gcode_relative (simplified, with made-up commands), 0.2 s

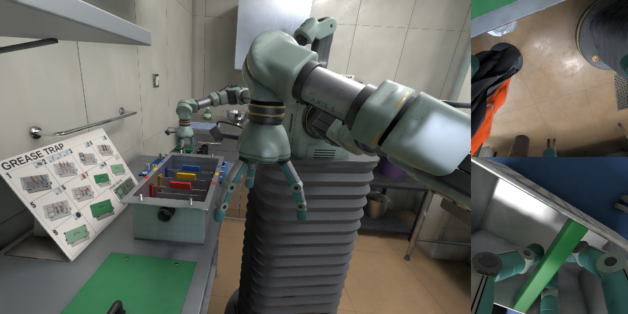R 490 -468 83, 0 0 -100, -20 -98 0, 15, tips 0 -15 147, 14 8 147, -12 8 147. L 284 409 276, 0 0 -100, 0 -100 0, 142, tips 0 82 147, 71 -41 147, -71 -41 147. Base. Camera 382 790 492, -13 -94 -32, -99 11 7

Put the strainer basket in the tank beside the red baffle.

T1 G91 G1 X1.2 Y1.9 Z24.1 A0.0 B0.1 C-0.5 S0.0
T1 M100 (thumb) 0.0 3.1 0.0
T1 M100 (index) -2.3 -1.7 0.1
T1 M100 (middle) 2.9 -1.7 -0.4
